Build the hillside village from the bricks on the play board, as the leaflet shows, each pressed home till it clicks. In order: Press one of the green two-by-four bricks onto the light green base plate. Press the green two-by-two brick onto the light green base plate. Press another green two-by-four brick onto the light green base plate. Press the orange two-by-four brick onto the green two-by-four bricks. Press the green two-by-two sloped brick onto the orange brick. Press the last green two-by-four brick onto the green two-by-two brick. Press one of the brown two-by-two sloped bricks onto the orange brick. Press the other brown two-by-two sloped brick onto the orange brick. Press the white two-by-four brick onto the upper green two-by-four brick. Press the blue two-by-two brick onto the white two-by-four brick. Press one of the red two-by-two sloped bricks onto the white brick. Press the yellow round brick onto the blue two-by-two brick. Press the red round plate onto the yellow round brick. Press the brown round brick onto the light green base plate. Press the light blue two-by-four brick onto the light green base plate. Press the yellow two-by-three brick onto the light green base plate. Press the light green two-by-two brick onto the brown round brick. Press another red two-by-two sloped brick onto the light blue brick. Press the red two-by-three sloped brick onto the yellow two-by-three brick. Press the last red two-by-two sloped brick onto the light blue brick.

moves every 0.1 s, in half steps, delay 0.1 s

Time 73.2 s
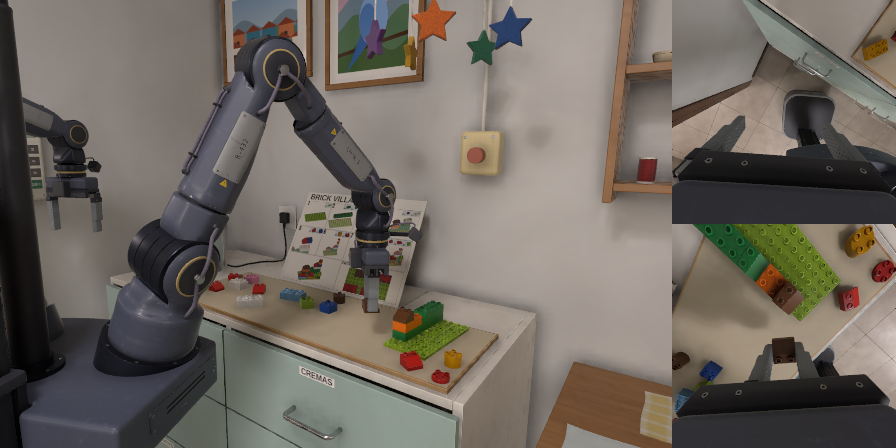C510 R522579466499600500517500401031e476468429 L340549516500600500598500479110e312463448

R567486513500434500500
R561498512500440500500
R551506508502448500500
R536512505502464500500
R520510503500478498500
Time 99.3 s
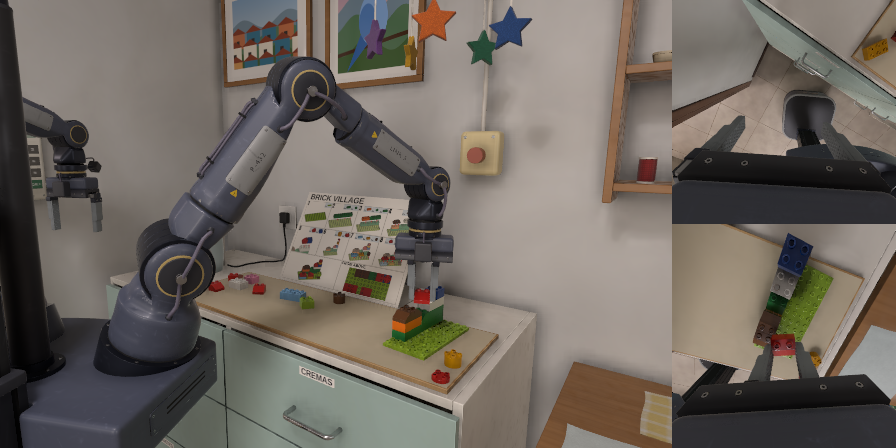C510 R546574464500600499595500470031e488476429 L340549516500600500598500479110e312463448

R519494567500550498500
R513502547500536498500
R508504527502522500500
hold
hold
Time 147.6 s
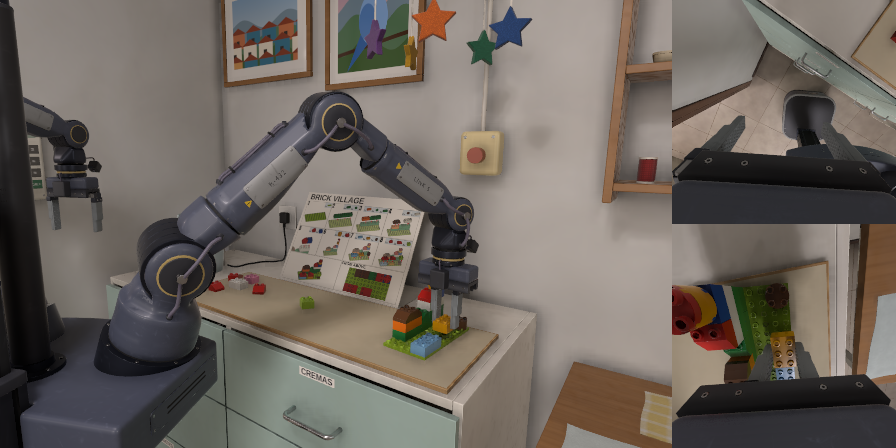C510 R559589464500600499575500434031e499487436 L340549516500600500598500479110e312463448

hold
hold
R498498500
hold
R496498500
R494498502
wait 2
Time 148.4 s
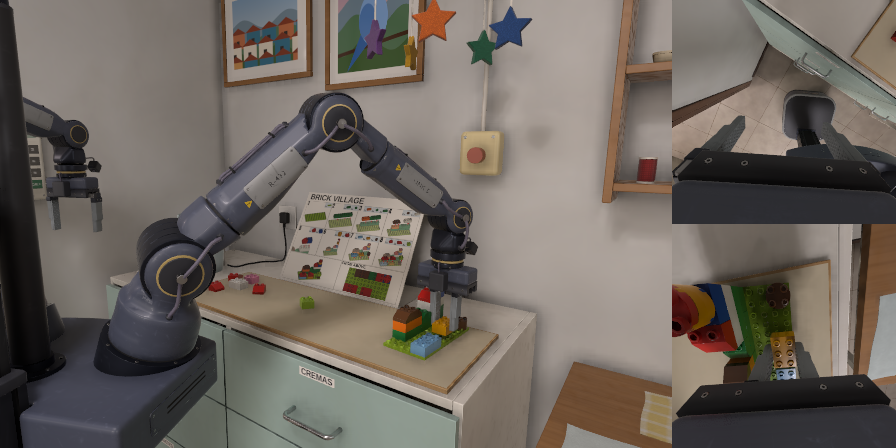C510 R558590464500600500575500433031e499488437 L340549516500600500598500479110e312463448

hold
R500508498
R500518500502498500500
R498518500
R498510498500500500500
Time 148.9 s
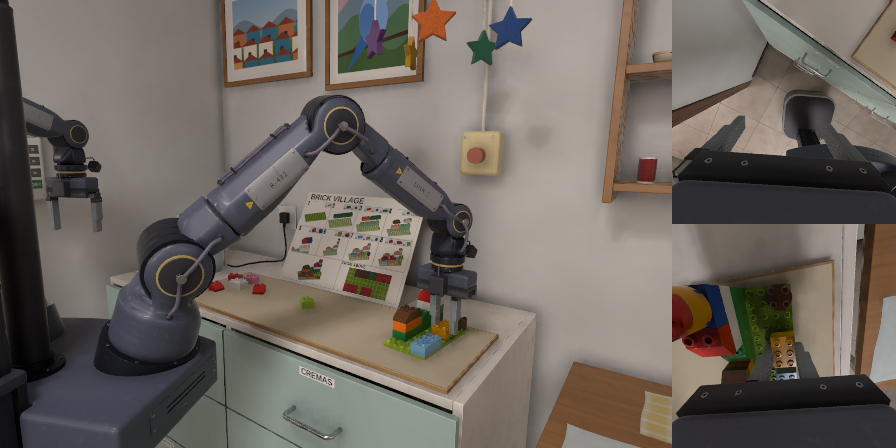C510 R558592464500600500575500434031e500489437 L340549516500600500598500479110e312463448

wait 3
R498500496
R498498494
hold
R500502494
R500516498
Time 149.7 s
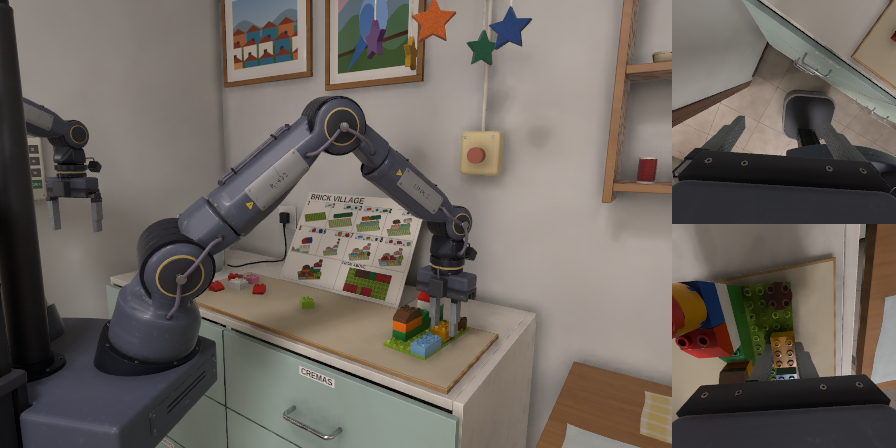C510 R558593464500600500575500434031e500489437 L340549516500600500598500479110e312463448

R498528498
R498526498
hold
R498512498
R498502498
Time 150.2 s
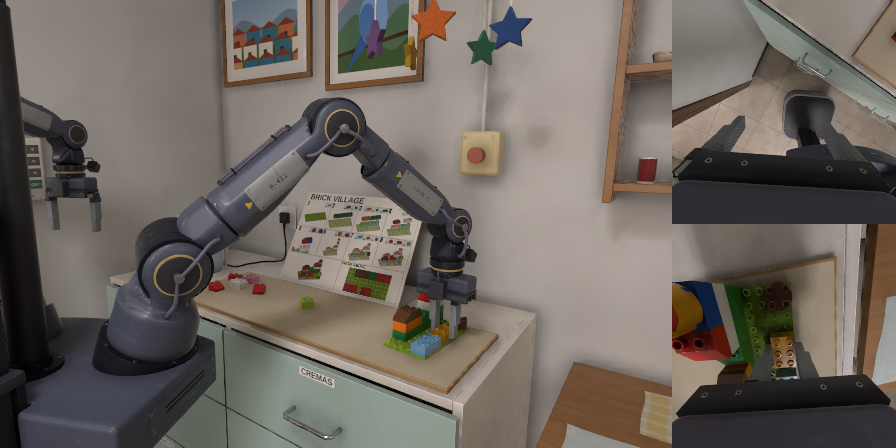C510 R558594464500600500575500434031e501490437 L339549516500600500598500479110e312463448

R498500498
hold
hold
R498500498500500500510
hold
hold
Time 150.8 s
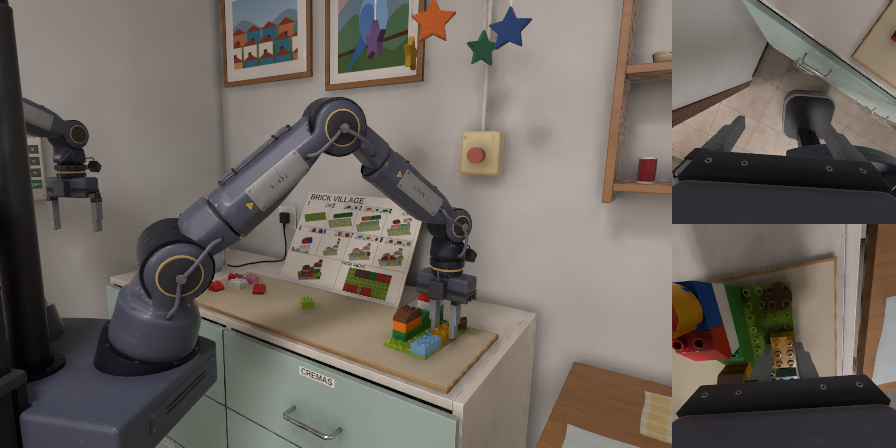C510 R558594464500600500575500434031e500489437 L340549516500600500598500479110e312463448

hold
R498492498
R498462498
R494430502
R473412516500506500500
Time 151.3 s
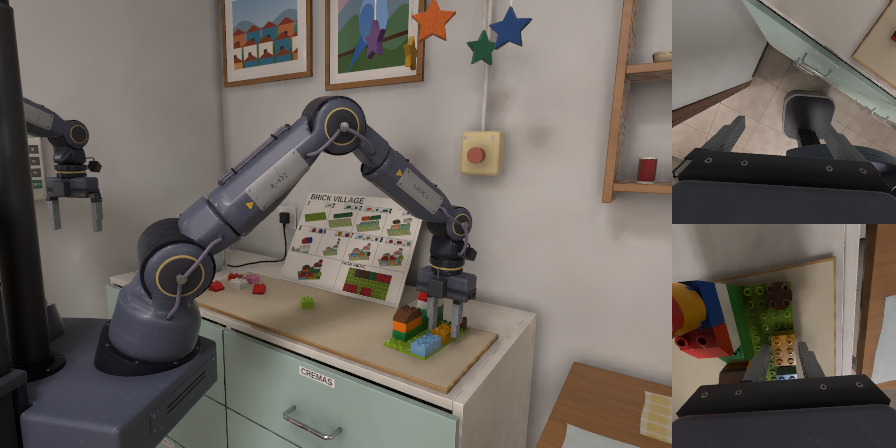C510 R558591464500600500575500434041e499488437 L340549516500600500598500479110e312463448

R448412534500512500500
R421438548500516500500
R402464559500520500500e455462493
R394488564500522502500
R396502566500522502500
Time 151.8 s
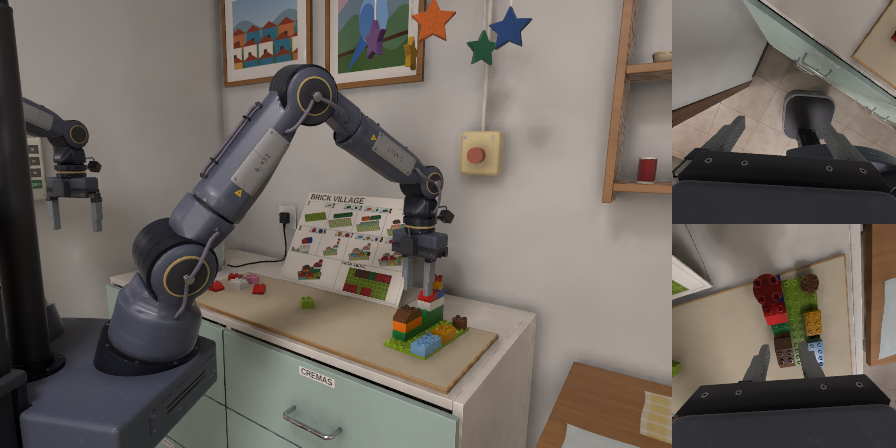C510 R543573474501600500567500425041e487476434 L340549516500600500598500479110e312463448

R396510564500522500500
R392516566500522500500
R394518564500522502500
R394522566500524502500
R398524564500522500500
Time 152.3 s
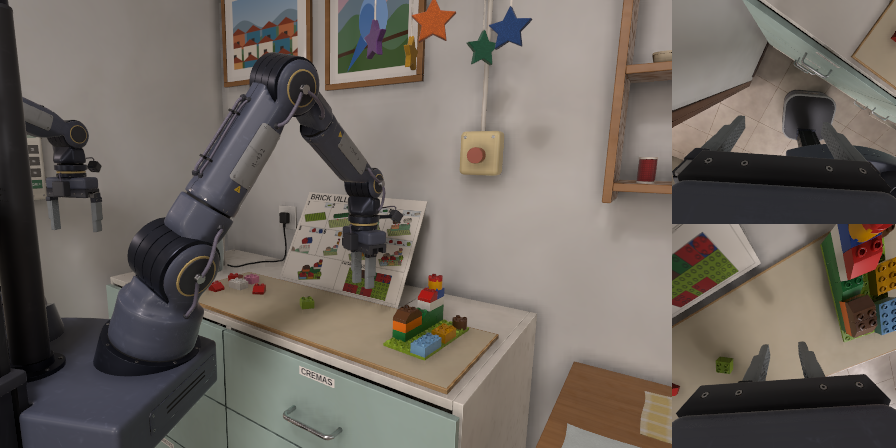C510 R514576493500600500550500413041e480472439 L340549516500600500598500479110e312463448

R400526563502522500500
R402530561502522500500
R414530552500518500500
R435528539500514502500
R458526525502510502500
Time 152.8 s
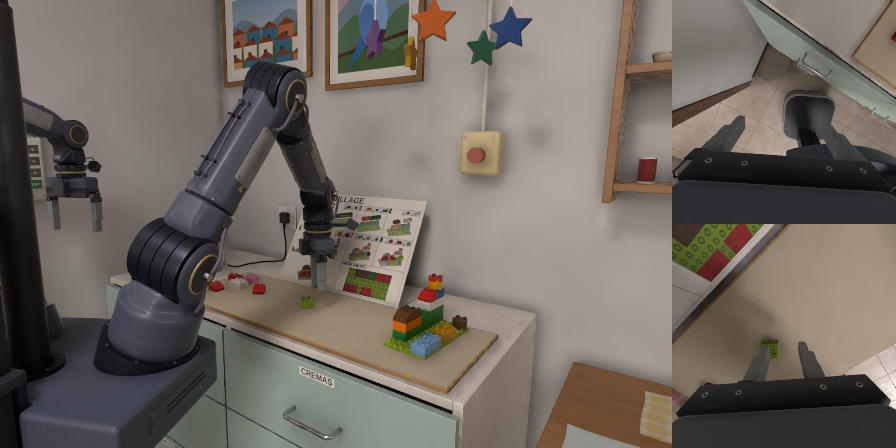C510 R489584509501600499532499405041e474474452 L340549516500600500598500479110e312463448

R481516509
hold
hold
hold
hold
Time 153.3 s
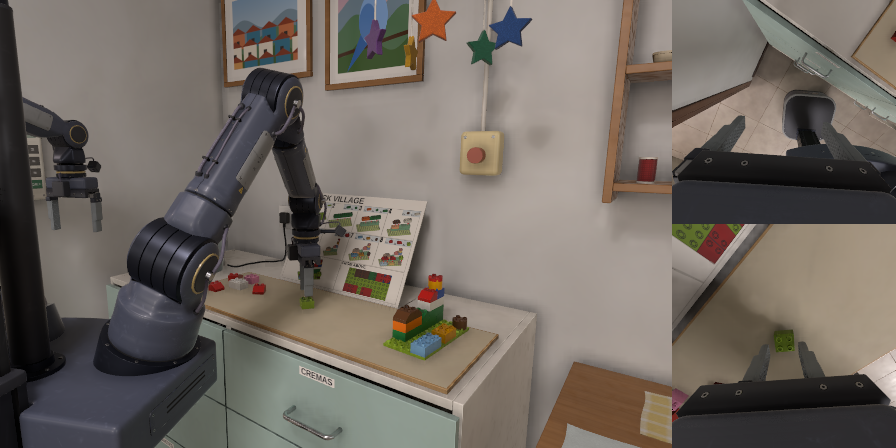C510 R483588513500600500528500404041e472475456 L340549516500600500598500479110e311463448

R502498498
hold
hold
hold
R500516496
R500534496
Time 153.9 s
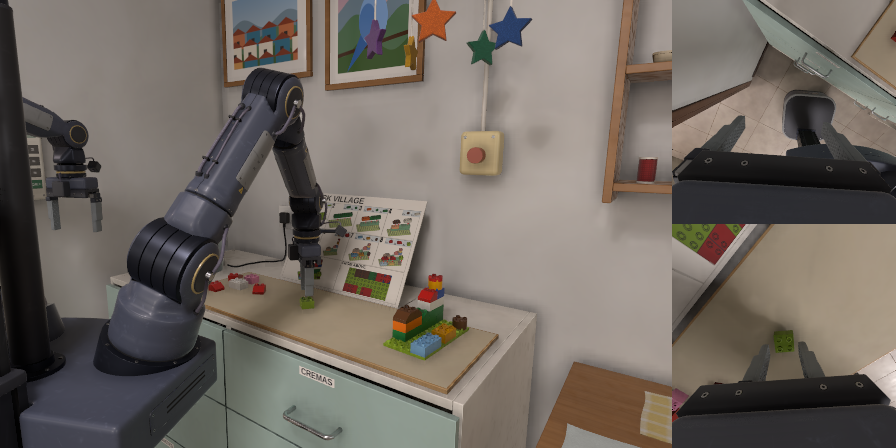C510 R483588513500600500528501404041e473475456 L340549516500600500598500479110e312463448

R500536498
R498528498500498500500
R498514498
hold
hold
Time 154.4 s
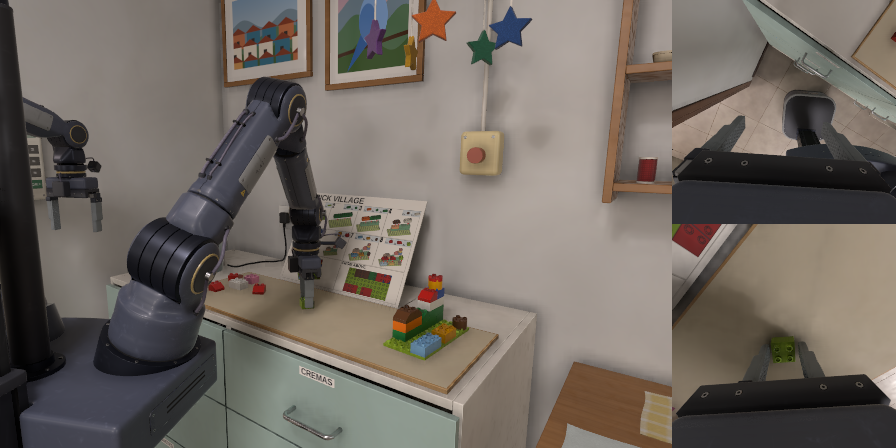C510 R483595512500600500529500404041e474479461 L340549516500600500598500479110e312463448

R500498498500500500460
hold
hold
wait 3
R502494498
R512470493500498500500
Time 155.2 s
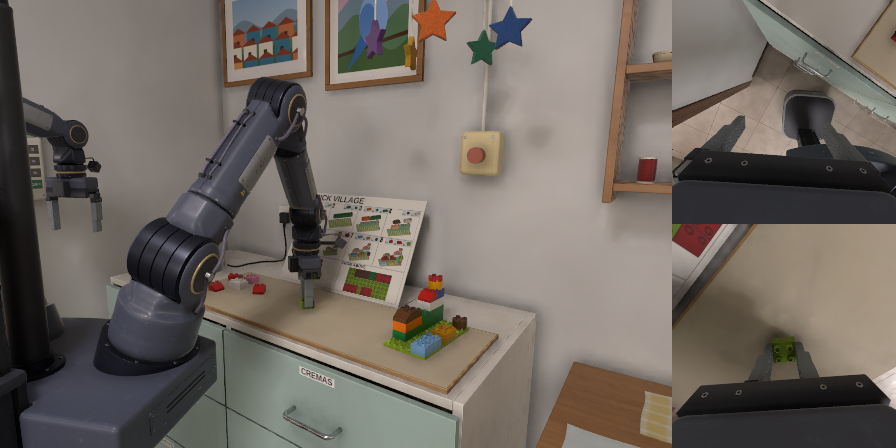C510 R483595512500600500529500404031e474479461 L340549516500600500598500479110e312463448

R527442488500496500500
R560432474500490500500
R591436461500482500500
R607442454500480500500
R611444454500480500500
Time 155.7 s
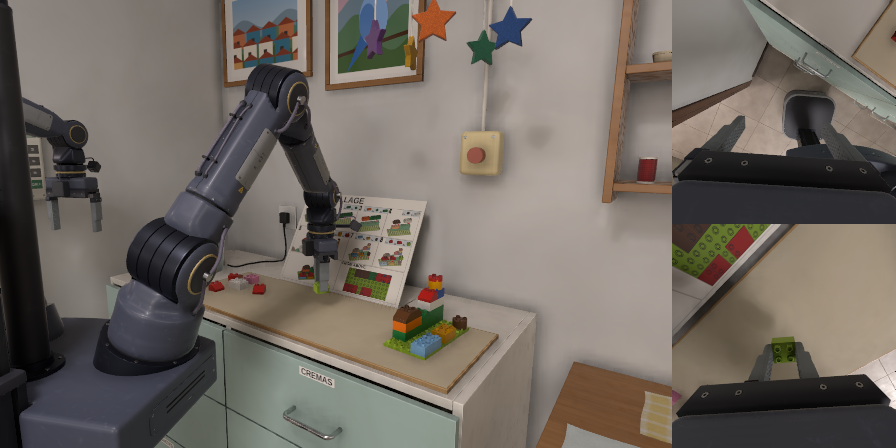C510 R496583507500600500536500407031e476474450 L340549516500600500598500479110e312463448

R613448454500480498500
R615450454500478498500
R611452454500478500500
R615452452500480500500
R611456452500480498500
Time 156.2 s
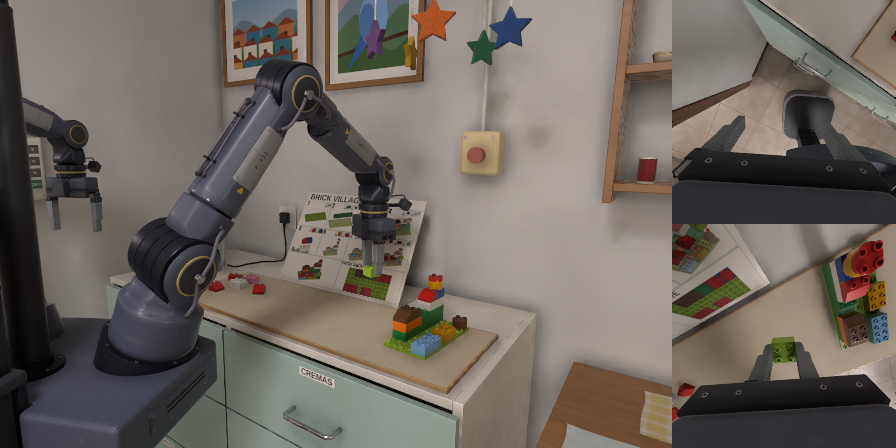C510 R526568495500600501554501416031e482474441 L340549516500600500598500479110e312463448

R613456452500478498500
R611468454500478500500
R611488454500480498500
R595526461500482498500
R578560468500486498500
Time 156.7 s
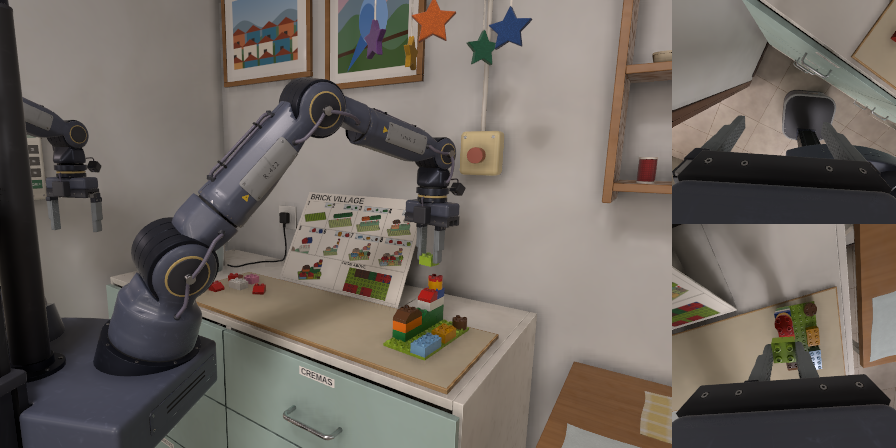C510 R556560483499600501569501427031e493483441 L340549516500600500598500479110e312463448

R556588476500490498500
R533594486500494498500
R516582493
R504558498500498500500e518526499
R498530498
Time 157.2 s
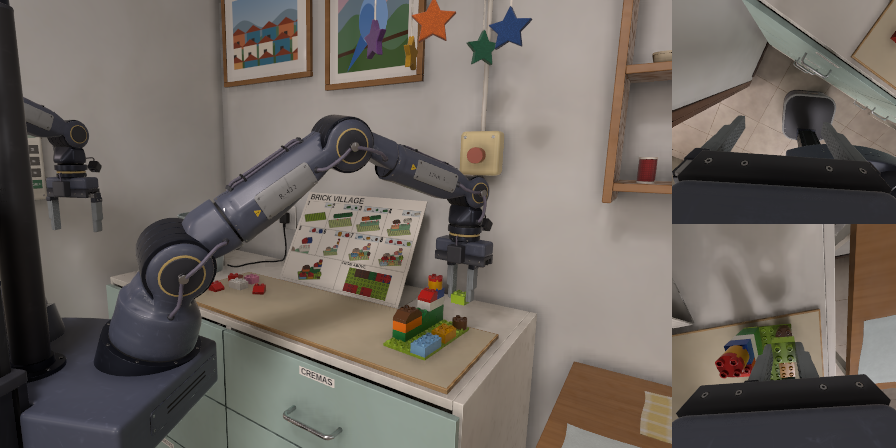C510 R570581477500600500575500433031e504497443 L340549516500600500598500479110e312463448

hold
hold
hold
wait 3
R496496500
hold
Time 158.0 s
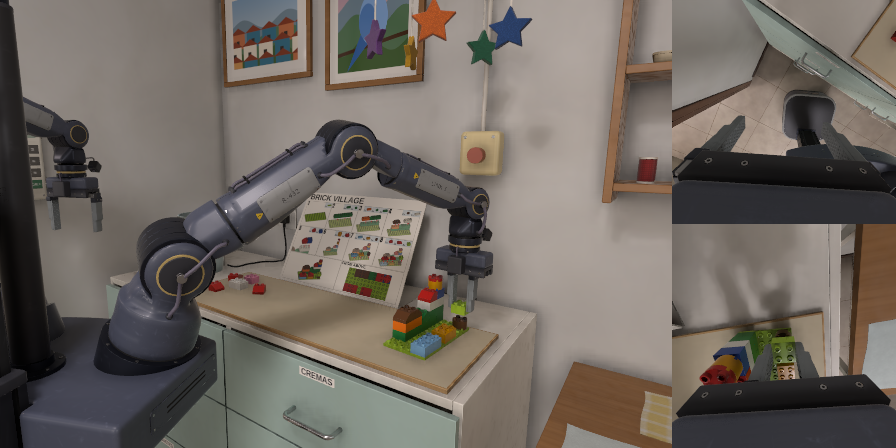C510 R570585477500600500575500434031e505499443 L340549516500600500598500479110e312463448

hold
hold
R498510498
R498520498
R498518498
R500508500
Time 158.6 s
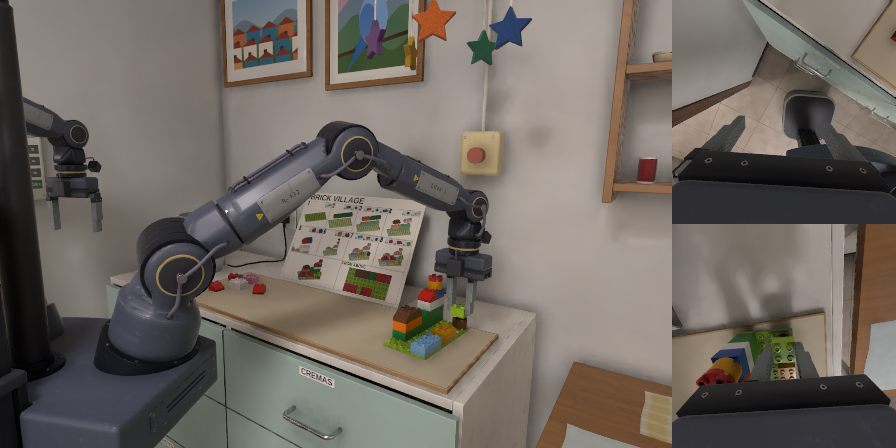C510 R570587477499600500575500434031e506499443 L340549516500600500598500479110e312463448

hold
hold
hold
R498514498
R498524498
R498524498
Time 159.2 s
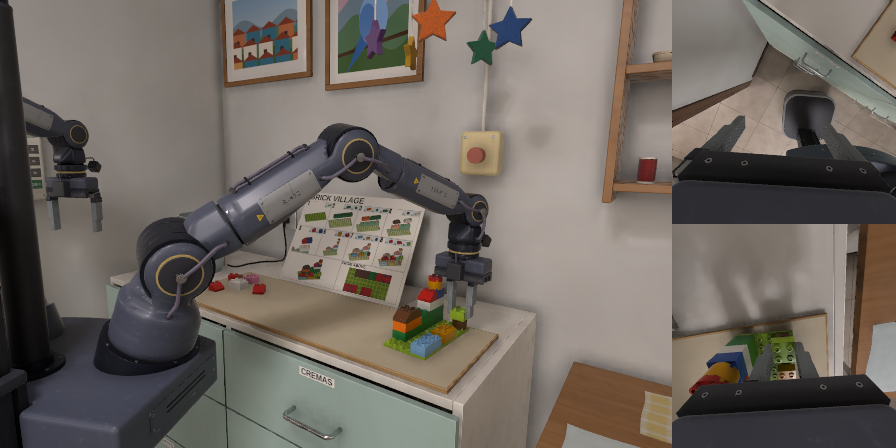C510 R570589477500600500575500434031e506500444 L340549516500600500598500479110e312463448

R498520498
R498510498500500500500
R498502498
R498500498
hold
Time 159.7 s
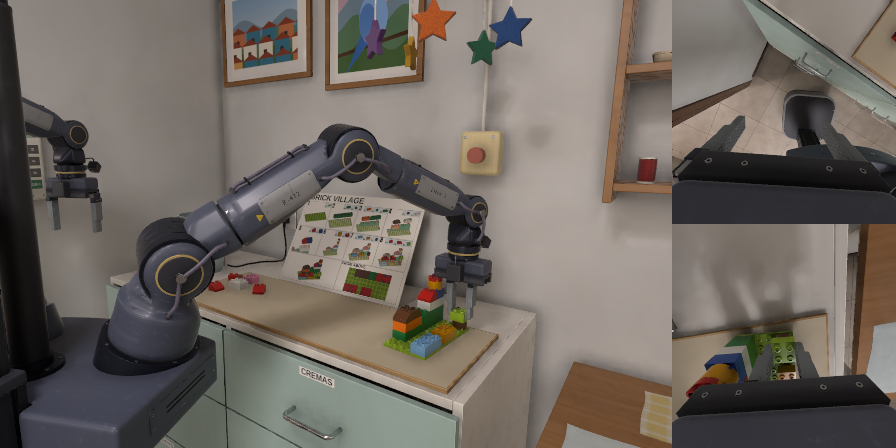C510 R570589477500600500575500434031e506500444 L340550516500600500598500479110e312463449

hold
R498500498500500500510
hold
hold
hold
hold
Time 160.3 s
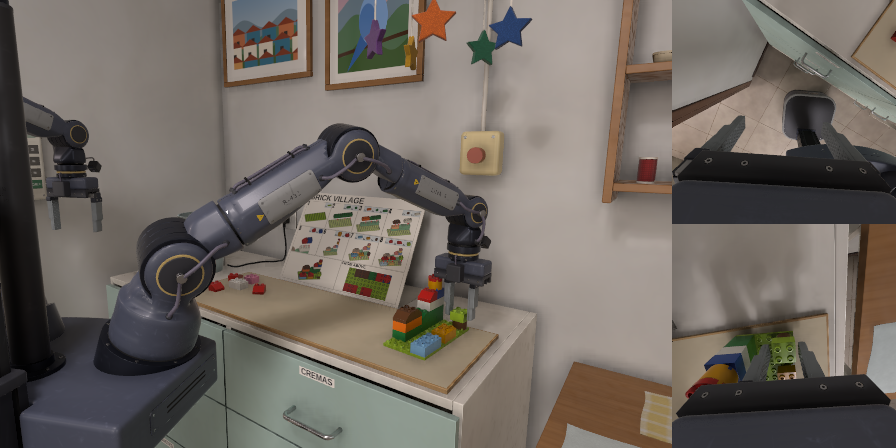C510 R570589477500600500575500434041e506500444 L340549516500600500598500479110e312463448

hold
R498490498
R498460498
R498424500
R490394503500498500500
R476382508500496500500
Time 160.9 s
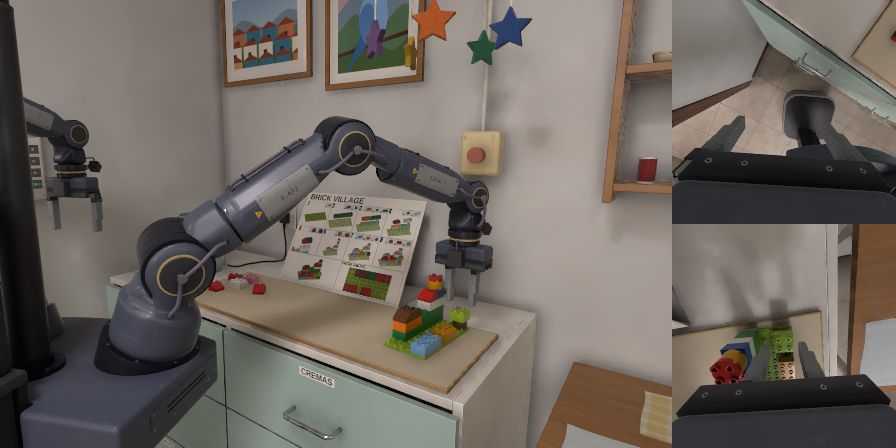C510 R570579478500600500575500434041e504497443 L340549516500600500598500479110e312463448

R451398522500492500500
R424428536500490500500
R401460547500486500500
R387482552500484500500
R382500557500482500500
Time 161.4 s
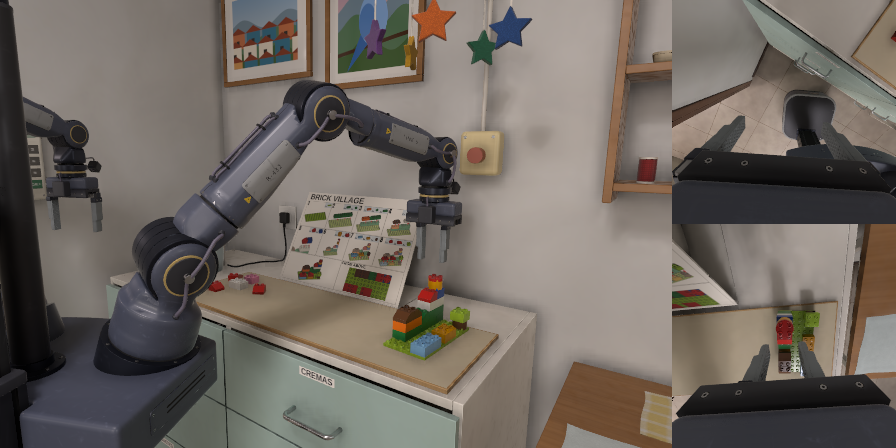C510 R552559487500600500581500442041e493482440 L340549516500600500598500479110e312463448

R384512557500482502500
R384518557500482502500
R386520556500482500500
R384522557500482500500
R384524557500482502500
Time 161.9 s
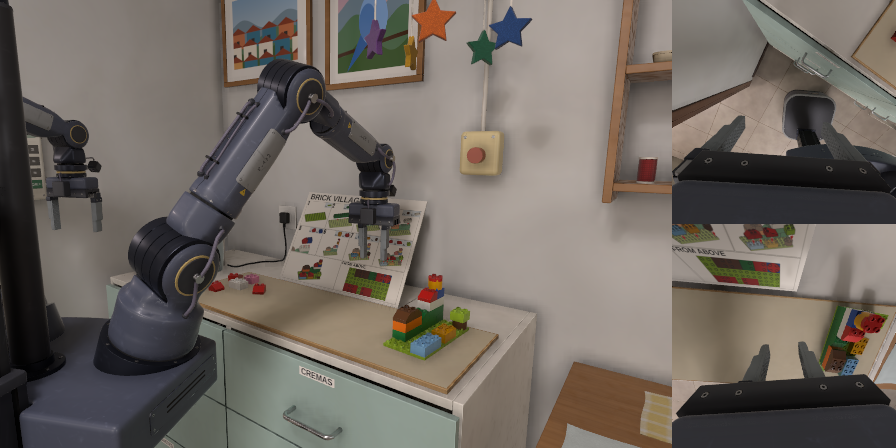C510 R521564503500600500590500456041e483475441 L340549516500600500598500479110e312463448

R386524554500482502500
R384526555500482500500
R384526557500482500500
R382528557500482500500
R386528554500484500500
